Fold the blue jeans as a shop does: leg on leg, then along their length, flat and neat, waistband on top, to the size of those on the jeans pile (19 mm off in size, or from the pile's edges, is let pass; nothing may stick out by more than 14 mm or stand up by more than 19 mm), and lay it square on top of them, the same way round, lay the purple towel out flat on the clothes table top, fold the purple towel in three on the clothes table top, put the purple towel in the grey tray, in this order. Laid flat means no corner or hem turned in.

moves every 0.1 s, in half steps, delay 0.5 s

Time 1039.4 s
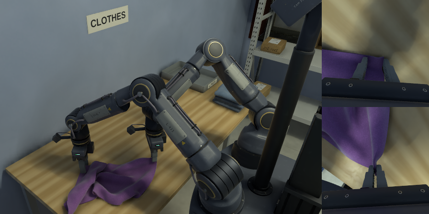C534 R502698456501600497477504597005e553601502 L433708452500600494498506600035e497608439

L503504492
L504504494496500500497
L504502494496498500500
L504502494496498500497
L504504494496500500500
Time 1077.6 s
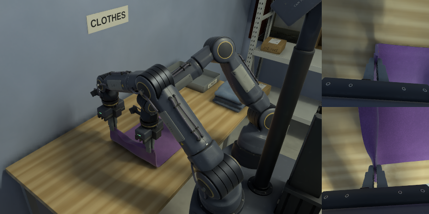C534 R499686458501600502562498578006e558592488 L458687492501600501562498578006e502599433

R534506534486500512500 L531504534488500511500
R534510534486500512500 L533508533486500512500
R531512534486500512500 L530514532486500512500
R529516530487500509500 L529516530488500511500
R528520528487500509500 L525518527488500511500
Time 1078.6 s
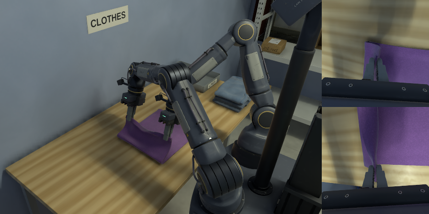C534 R515688477482596477560530575006e583584512 L474689510481595477559530575005e518606457

R513526511491500509500 L513524511490502507500
R511524508490500507500 L511524508492500506500
R508524507494500505500 L507522505494500505500
R506522504497500504500 L506520504497500504500
R505520502498500501500 L504520503
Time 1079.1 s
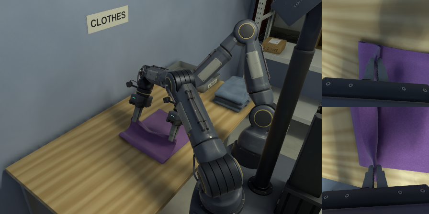C534 R520695483473590466556543570005e588588522 L479696516473590466556544570005e524616467

R503520501 L503518501
R503518501 L502518499
R503516501 L502514499
L502508499
R501502497 L501502497
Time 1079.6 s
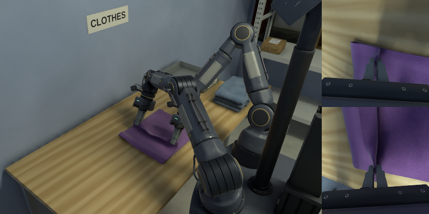C534 R522702486469587461554550568005e589593530 L481702519469587461554550567005e526625472

hold
L501498497
hold
hold
R498500496
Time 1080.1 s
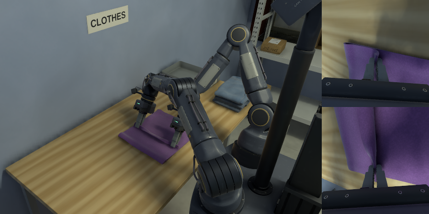C534 R523706487469586461554550568005e586596532 L481706519469587461554550567005e527627474

L498500496
hold
R500498496 L500498496
hold
L501498497
hold
R501498497500500500510 L501498497500500500508
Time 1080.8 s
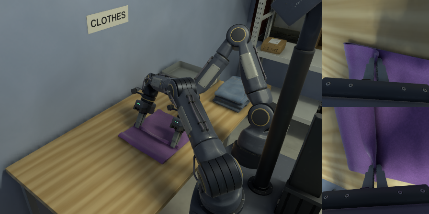C534 R522706486469587461554550568005e586596532 L481706519469587461554550568005e526627473

R499498498501500502507 L500498496
R498498496501500502514 L498498496498500501514
R499498494 L497496495
R499496494 L497496495
R497496495 L498496492
R497496495 L498496492
hold
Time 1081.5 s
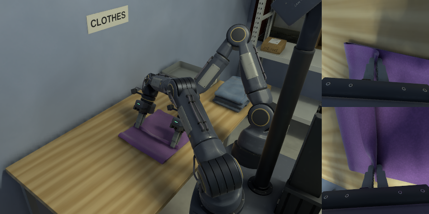C534 R522706486469586461554550568014e586596532 L481706519469587461554550567011e526627473

R502498499502500499500 L500496500502500499500
R505498504504500498500 L505498504504500498500
R508498507504500495500 L508498507505500497500
R509500509504500495500 L512500510505500497500
R510500511505500497500 L513500511504500495500
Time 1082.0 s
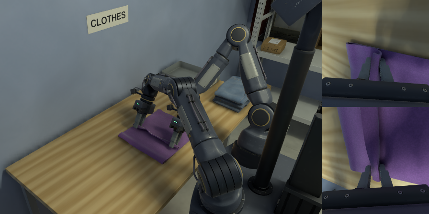C534 R522705485468586461554550568019e586595531 L480705518469586460554551567019e526626473

R512500514505500497500 L513500511504500495500
R514498515506500495500 L512500514506500495500
R514498513506500495500e507494496 L512498514507500496500
R512500514508500494500 L512498514508500494500
R514502515510500493500 L514498515510500493500
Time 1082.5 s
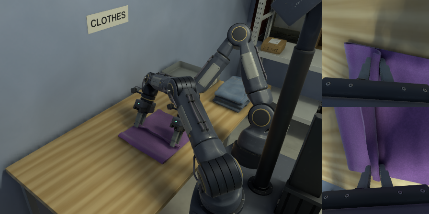C534 R523705487470588463555547569019e586594530 L482705520470588463555548569019e526626473

R515500517512500492500 L515500517510500493500
R515500517511500490500 L515500517512500492500
R515500517511500490500 L514500515512500489500
R512498514513500491500 L511498512512500489500
R506494508512500492500 L509494509512500492500
